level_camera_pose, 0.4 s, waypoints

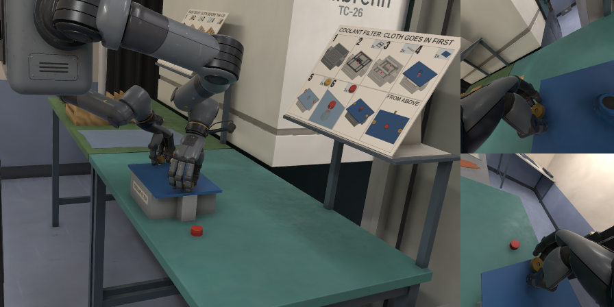R -65 461 1263, 0 100 0, -33 0 -94, 38, tips 17 20 123, 26 74 124, 6 74 124, -15 75 121. L -175 463 1473, 1 100 0, -54 0 -84, 38, tips 17 -19 123, 26 -74 125, 6 -74 124, -15 -74 121. Base. Camera 1366, 3 28 96, 99 -10 0
R484615566500600500467500406038t500500500i500500500m500500500r500500500 L456616618501600500446500416038t500500500i500500500m500500500r500500500 B500500500

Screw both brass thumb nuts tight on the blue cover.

R484615565501600499467500405032t500505500i500496500m500495500r501494500 L456616618501600500446500416032t500495500i500505500m500505500r500505500
